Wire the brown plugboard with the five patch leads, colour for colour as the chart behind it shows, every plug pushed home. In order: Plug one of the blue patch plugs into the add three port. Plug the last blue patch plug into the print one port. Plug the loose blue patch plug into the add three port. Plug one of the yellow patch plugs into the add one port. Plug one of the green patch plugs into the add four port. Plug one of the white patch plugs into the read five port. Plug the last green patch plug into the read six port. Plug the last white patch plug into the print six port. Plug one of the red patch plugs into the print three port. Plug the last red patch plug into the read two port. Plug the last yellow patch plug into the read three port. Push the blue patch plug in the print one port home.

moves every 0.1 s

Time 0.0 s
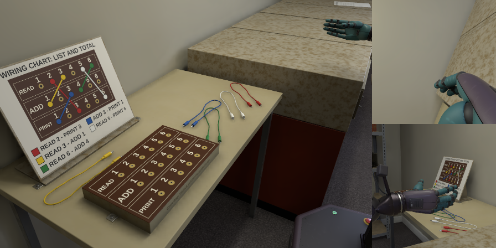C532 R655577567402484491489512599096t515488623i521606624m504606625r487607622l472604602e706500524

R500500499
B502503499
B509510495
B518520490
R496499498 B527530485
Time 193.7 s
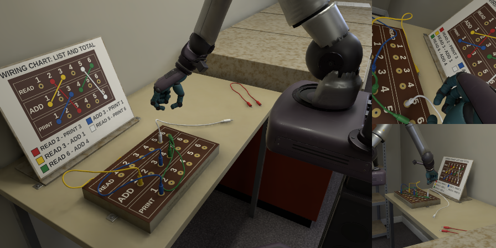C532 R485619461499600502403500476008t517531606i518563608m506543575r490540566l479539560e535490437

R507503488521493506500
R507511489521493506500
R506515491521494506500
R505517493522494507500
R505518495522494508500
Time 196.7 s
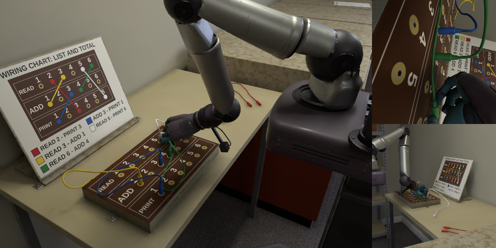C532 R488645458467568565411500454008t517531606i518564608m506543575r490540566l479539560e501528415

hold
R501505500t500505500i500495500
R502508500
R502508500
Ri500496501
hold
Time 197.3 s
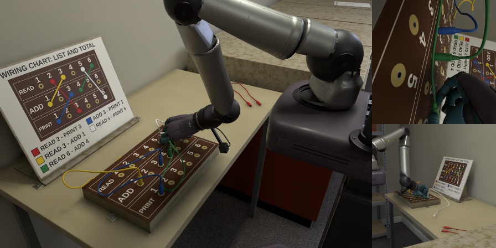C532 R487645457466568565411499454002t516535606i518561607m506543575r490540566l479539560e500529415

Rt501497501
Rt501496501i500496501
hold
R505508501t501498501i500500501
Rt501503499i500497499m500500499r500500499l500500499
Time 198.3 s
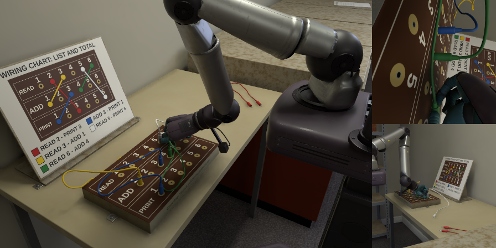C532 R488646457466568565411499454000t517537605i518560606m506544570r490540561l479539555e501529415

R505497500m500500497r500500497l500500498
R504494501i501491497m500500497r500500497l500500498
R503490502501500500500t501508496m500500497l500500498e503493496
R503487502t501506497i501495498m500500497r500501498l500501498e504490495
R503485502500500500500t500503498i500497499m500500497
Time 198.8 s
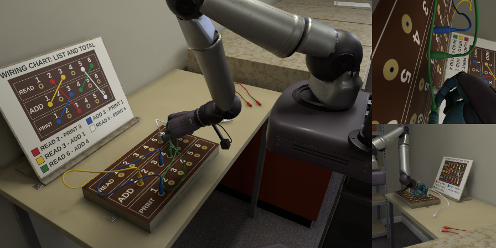C532 R489642458467568565411500455001t517536606i518559607m507544565r491540558l479540552e502526414

R502484502497501498500m500501498l500501499
R502483502492503496500r499501499l500501499
R501482504487505494500t501504498m500501499
R501482504483506493500
R501482505481507492500t501505498i501496499r500502499l500501500
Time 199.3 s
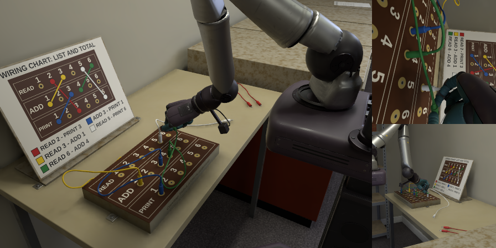C532 R489636459476580555409500460001t517535605i518559607m506545563r490541556l478541551e509512417

R500482505480507491500t501506498i501495498
R500482506480507492500t501507497i501494497
R500482506480507492500t501508496i501493497
R500483507479507493500t501509495i501492496
R499483508479507493500t501510495
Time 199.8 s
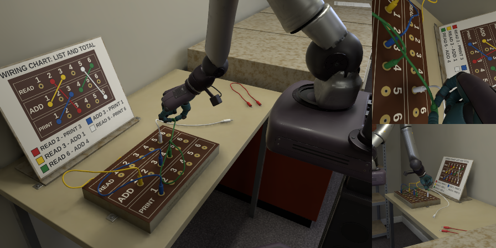C532 R489629460491595530405500470001t517536606i518559607m506545563r490543556l478542551e524496430

R498484510479507494500
R497485511479507494500i502491496
R495490513479507495500
R493496514479507495500t501509495i501492496
R493503513479507495500t501506497i501495497l500500499
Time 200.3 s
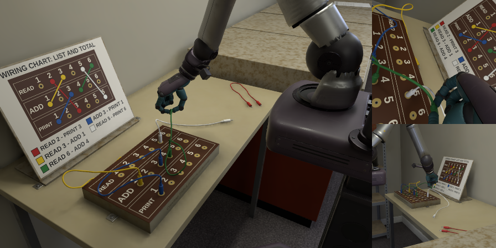C532 R487624464499600503402500479001t517536606i519558608m506545563r490543556l478542551e534492443

R494508512479508495500t501504498i501496498
R495511510478508496500i501496498
R496513509478508497500l501500500
R498515507478507497500
R500516506478507498500
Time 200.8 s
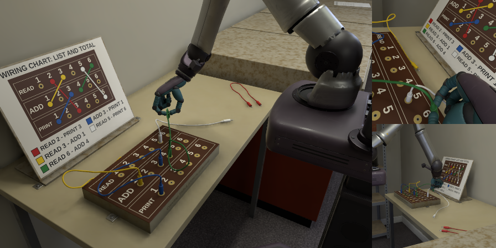C532 R485630467504594467400501491001t517536606i519558607m506545563r490543556l478542550e529503453

R500516504479507499500
R501516504479507499500
R501514503479507499500
R501512503479507500500
R501509502482507500500
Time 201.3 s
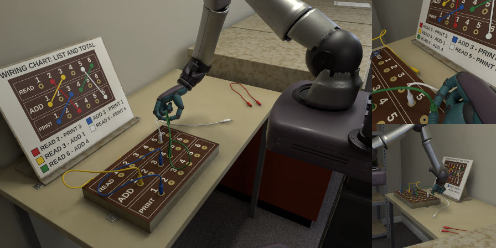C532 R484636468500579439400501501001t517536606i519558607m506545563r490543556l478542550e527516465

R502506501487505501500
hold
R501501500497501500500
hold
hold
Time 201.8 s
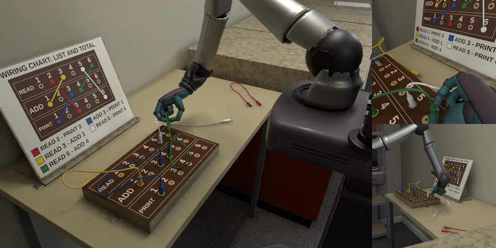C532 R485637468498573432400501505001t517536606i519558607m506545563r490543556l478542550e527522469

hold
R501500496500500502500
R501501493499500503500
R502503488499500504500
R502503487498500504500
R502503488499500503500
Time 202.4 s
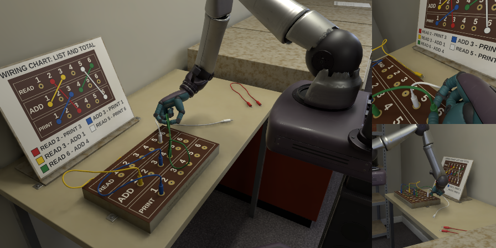C532 R485638464495572431400497504001t517536606i519558607m506545563r490543556l478542550e528522470

R501502491
R501502495
R501503498
R501504499
R501504500
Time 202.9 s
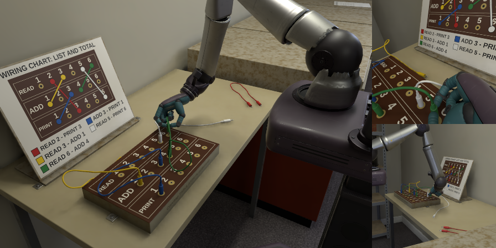C532 R485639462494572431400496505001t517536606i519558607m506545563r490543556l478542550e528524471

hold
hold
hold
R501500499
R502502499
R502504499
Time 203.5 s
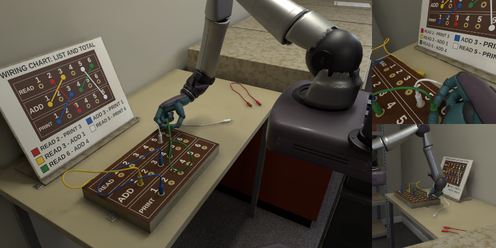C532 R485640462494572431400496505001t517536606i519558607m506545563r490543556l478542550e527524471

R502505500
R502504500t501505498
Rt501506498i501494498
Rt500507497i501493497
Rt500508496i501492496
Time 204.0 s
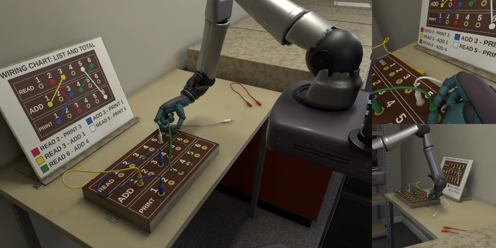C532 R485641462494572431400496505001t518536606i519559608m506545563r490543556l478542550e527525471

Rt500509496i501491496
Rt501510495i502490495
hold
R501500499t500506497i500494496m500499502r500499502l500499501
R501499499t500499501i499500499m500499506r500498506l501499503
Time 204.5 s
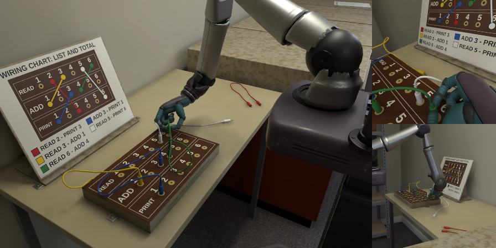C532 R485641462494572431400496505001t518536606i519559608m507545563r490543556l478542551e527525471

Rt499494501i498505500m500497508r500499506l501498507
R501499500t499493501i499505500m500499508r500499504l500498505
R500498500501500497500i499505500m500500503r500500502l500499502
R499497499502500495500t500498500i500502500m500500502r500500502l500500502
Rm500501502r500500502
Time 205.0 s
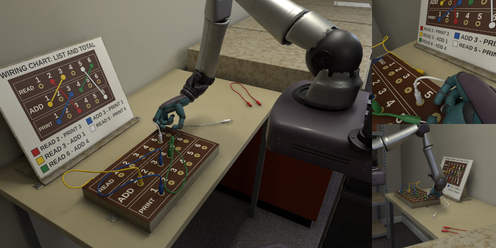C532 R485641462495572431400498505009t517529607i518564607m507543572r490541562l478539557e527524470

Rr500500502
R500499500i500499500r500500502l500500501
Rr500499501l500500501
Rr500499501
Rt500501500
R501496500t500503499i500498499m500500499r500500499l501500500
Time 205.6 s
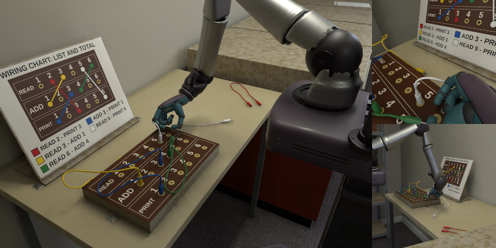C532 R485640462497573432400500505009t517530607i518564608m507544574r490540566l478540559e526523469

R501493499501500500500t500501500i499500500m499500500r500500501
R501488499504500499500t500502499i500498499r500500499
R501484498509499499500t500500501i500500501m500500501r500500501
R500480498515499499500t500499500
R501479497519498500500t500499500
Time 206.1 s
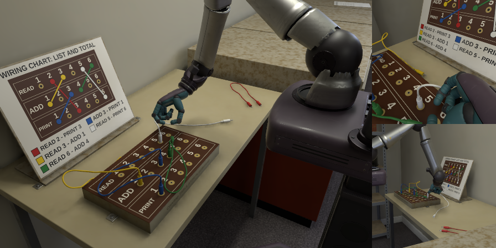C532 R485635462499581441400501504007t517531606i518563608m506543574r490540566l479540559e527516464

R501478496521498500500
R501478495522498500500
R501478495522498499500
R502478495522498499500
R503478494522498500500
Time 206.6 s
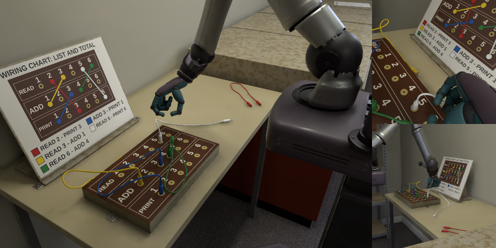C532 R485627461500595468400501502007t517531606i518563608m506543574r490540566l479540559e530499450

R504479493523498500500
R505480491523498500500
R506482490522498500500
R508487487522499500500
R510495484522499500500
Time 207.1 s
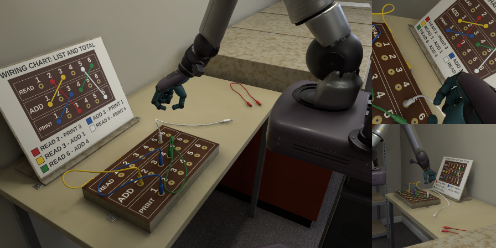C532 R486619459501600501400501499007t517531606i518563608m506543574r490540566l479540559e537487435

R510505484522498500500
R509512487522498500500
R506517491523498501500
R505519493523498501500
R504520495523498501500
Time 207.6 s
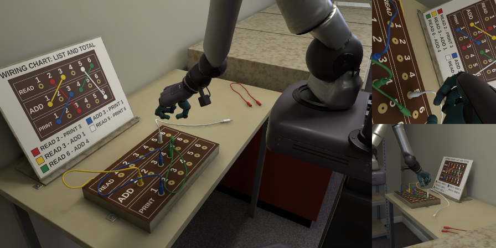C532 R489624454500594533400501497007t517531606i518563608m506543574r490540566l479540559e526492411

R503519496523498502500
R502520497523499502500
R502519497523499502500
R501517498519499501500
R502514498514499501500
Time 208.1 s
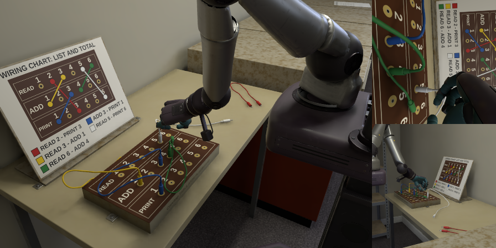C532 R490632454498579562400501495007t517531606i518563608m506543574r490540566l479540559e514514382

R502509500508499501500
R502506500
hold
hold
R501500500
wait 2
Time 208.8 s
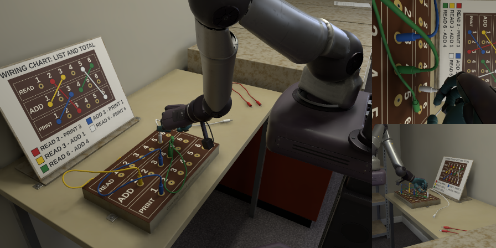C532 R490635454497574567400501494007t517531606i518563608m506543574r490540566l479540559e513521375

R501504502496499500500
R501508504492498500500
R501514504489498499500
R500518503489498499500
R499518501492498499500
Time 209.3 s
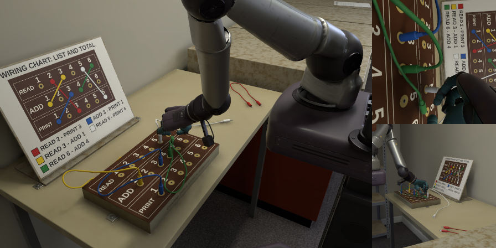C532 R490639454496581559400501492007t517531606i518563608m506543574r490540566l479540559e509520386

R500516500
R500511500
R501507500
R501504500
hold
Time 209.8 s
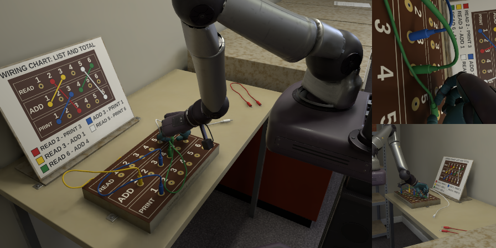C532 R489645454496583556400501490007t517531606i518563608m506543574r490540566l479540559e506524389

hold
hold
Rt500505500i500495499
R501501501
Ri501495500
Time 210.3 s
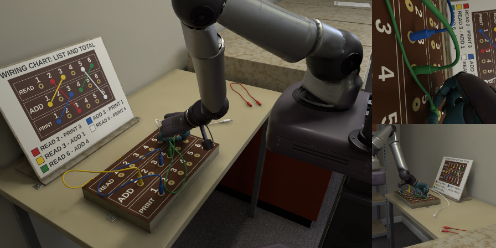C532 R489645454495583556400501490002t517535606i518559608m506543574r490540566l479540559e506524389

Ri500495500
R501500500t501502498i501495498m500500499r500500499
Rt501508494i502491493m500500497r500500497l500500497
Rt502514491i503487490m500500497
Ri503487491m500500497r500500497
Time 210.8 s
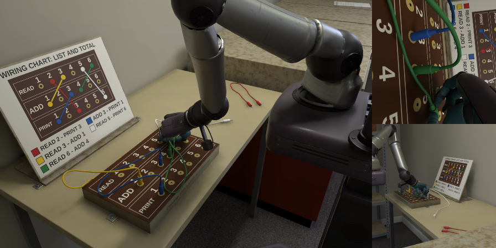C532 R489645454495583556400501490001t518535605i519558607m506543571r490540563l479540557e506525389

Rt501516492i503485491m500500497r500500497l500500498
Rm500500497r500500497l501501498
Rm500500497r500500497l501501498
Rt502515492m500500497r500500497l500501498
R502497501
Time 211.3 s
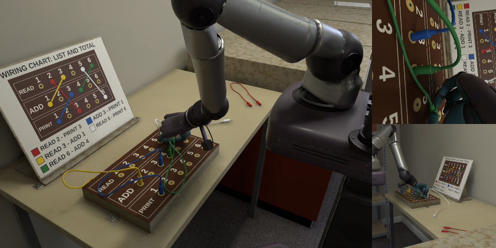C532 R489645454496583556400501490000t517535606i519558608m507543566r491540559l479541553e506524389

R502494501m500500497r500501498l500500498
R502490501
R503487501
R503484501m500501499r499501499l500501499
R504482502
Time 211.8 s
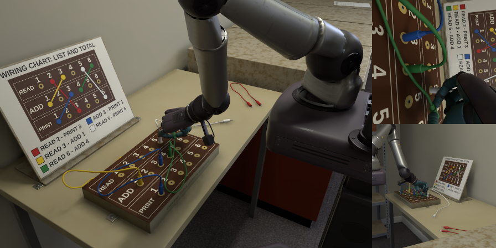C532 R490640454495583556400501490001t518535606i519558608m507544564r490541557l479541551e508520389

R503480502496500500500
R503479503491501500500m500501499r500501499
R503479505485502499500
R502479506481502498500
R502479508478503498500
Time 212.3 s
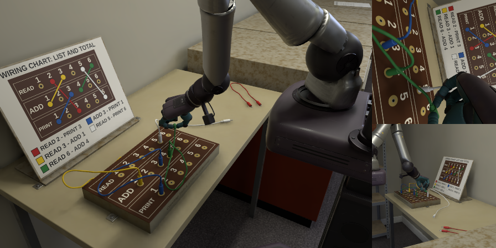C532 R491633455497590543400501492001t518535606i519558608m507545563r490542556l478542551e514505403

R501479508478503498500
R500479510478503499500e537467562
R498480512478502499500e537475559
R496484516477502499500e532485557
R494489519477502499500e524495553
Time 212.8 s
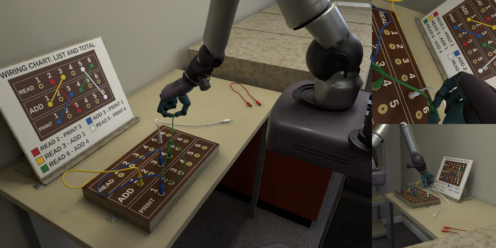C532 R489624459500600508400501496001t518535606i519558608m507545563r490542556l478542551e530491429

R493497520477502499500
R492503519478502499500
R493509517478503499500
R494513514477503499500
R495516512477503500500
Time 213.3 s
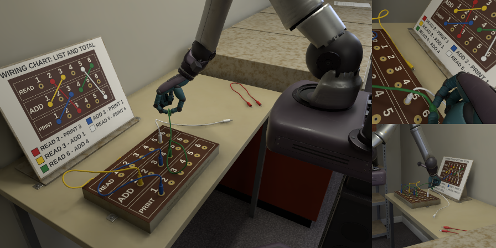C532 R486627465501597475400501500001t518535606i519558608m507545563r490542556l478542551e531497447

R497518510477502500500
R498519508478502500500
R500519507478503500500
R500517505478503501500
R501515504478503501500
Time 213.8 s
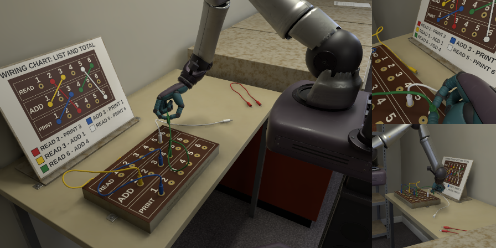C532 R484635468499583444400501503001t518535606i519558608m507545563r490542556l478542551e526513461

R501510502482502501500
R502507501487502500500
R501503500493501501500
hold
hold
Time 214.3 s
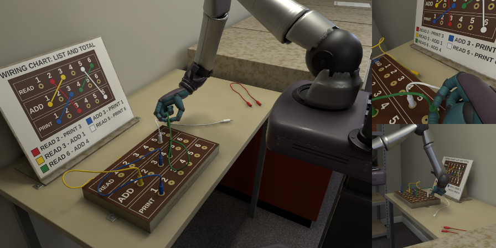C532 R484637468497573432400501505001t518535606i519558608m507545563r490542556l478542551e526522468

R501499500500500500500
Rt502515492i503484489r500501499
hold
R501500499t502514493i503485490
R501501496497500500500t502512494i503486491
R501502493494500500500i503487491
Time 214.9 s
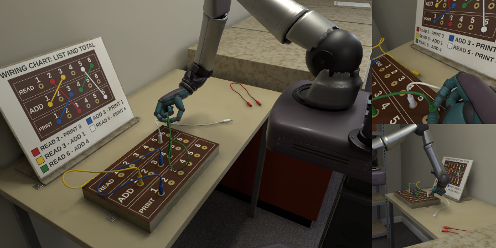C532 R485637467497572431400501505001t518535606i518557608m507545563r490543556l478542551e526522468

R501503490492500500500t501511495i503488492
R501503488492500500500
R500502489494500501500
R500502491i503489493
R501502495t500512494
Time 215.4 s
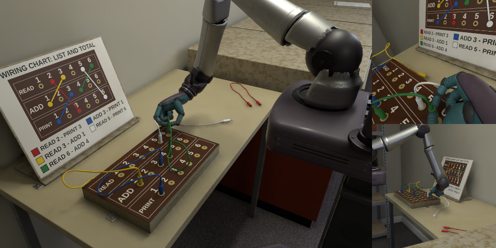C532 R484638463497566425400501505000t518536606i524557608m507545563r490543556l478542551e526526470

R501503498
R501504499i495490494
R501504500i494491495
R501503500t503508496i496491495
Rt503508496
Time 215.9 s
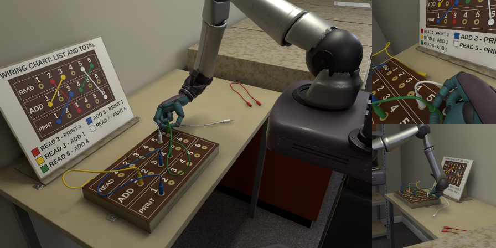C532 R484639462497566425400500504001t516536606i518558609m507545563r490543556l478542551e526527471

Rt503509495i502489493
Rt502511495i502488493
hold
Rt502511495i503488493
R502499500
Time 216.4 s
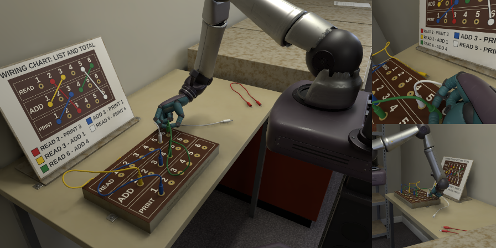C532 R484640462497566425400501504000t517536606i522557609m507545563r490543556l478542551e525527471

R501496499
R500493499t502509496i497491494
R500492499
R500494500
Rt503506497i499493495
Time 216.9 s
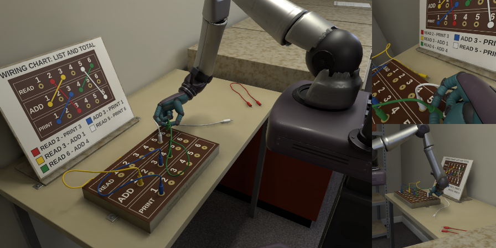C532 R484637462497566425400501505000t516536606i520557609m507545563r490543556l478542551e526525470

Rt502505498i499493496
hold
hold
R502500498t501505498i501494497
R502501495t501504498i501495497m500500501r500500501
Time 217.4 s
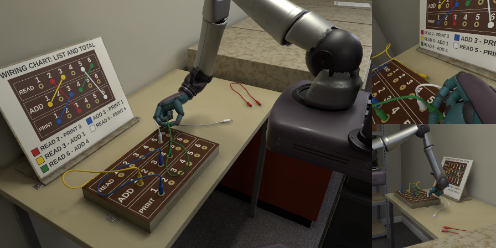C532 R484637462497566425400501505001t517535606i518557609m507545563r490543556l478542551e526525470

R503502493m500499502r500499502l500500501
R503503492t501503499i501496498m500499503r500499502l500499502
R503503493m500499503r500499503l501499502
R502502494m500500503l501499502
R501502497
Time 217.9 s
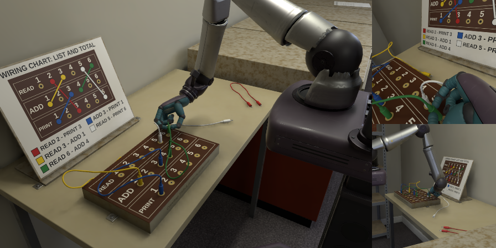C532 R485639459497566425400501505001t517535607i519557609m507544567r490542559l479540554e525525470

R501503498
R501504499
R501504500
hold
hold
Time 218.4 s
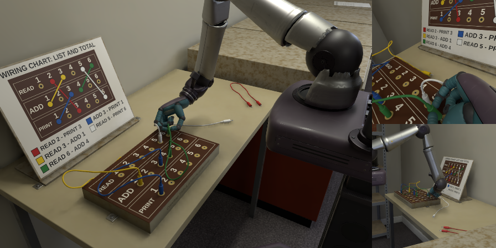C532 R485640459497566425400501504001t518535607i519557609m507544567r490542560l479540554e525526470

hold
R501499500
R501497500t500504498i501495497
R501495499m500500499
R501494499
Rr500500499
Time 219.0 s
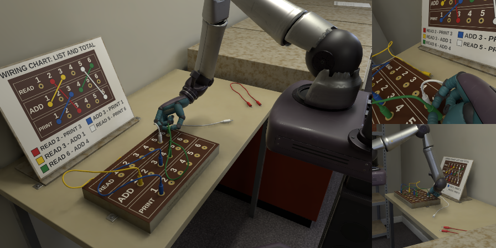C532 R485639459497566425400501505001t518535606i519557609m507544567r490542560l479540554e525525470

hold
hold
R500502500
R499504501
R499506501
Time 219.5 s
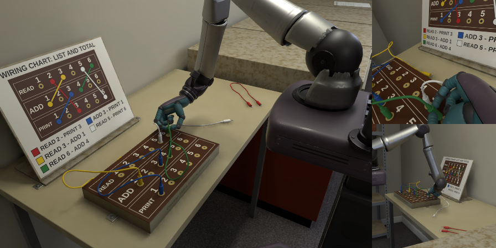C532 R485639459497566425400501504001t518535606i519557609m507544566r490542559l479540554e525526470

R500506500
hold
hold
R501501500
hold
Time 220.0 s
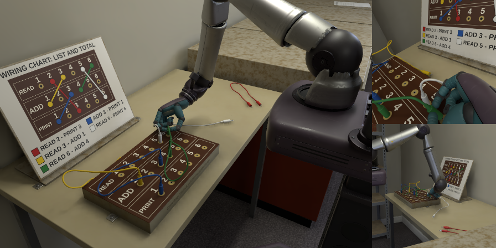C532 R485641459497566425400501504001t518535606i519557608m507544566r490542559l479540554e525527470

hold
hold
hold
hold
hold
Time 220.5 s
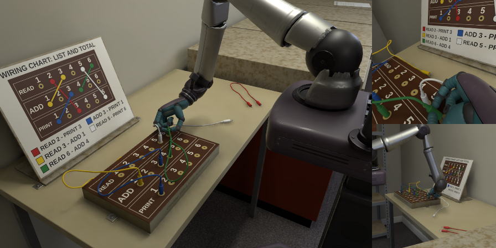C532 R485641459497566425400501504001t518535606i519557608m507544566r490542559l479540554e525527470

R501499501499500500500
R501499503497500500500
R501499505496500500500
R501499506496500500500
R501500506496500500500
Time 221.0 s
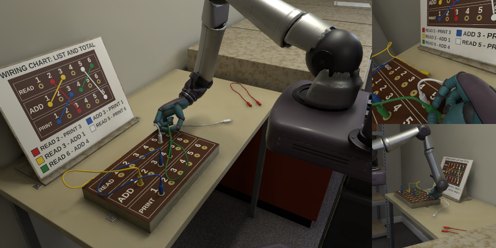C532 R485641460497563422400501504001t518535606i519557609m507544566r490542559l479540554e525529471

R501500505496500500500
R501501505497500500500
R501500503497500500500l500500499
R501500502
Rt500502502i500498502m500499508r500499507l500499506
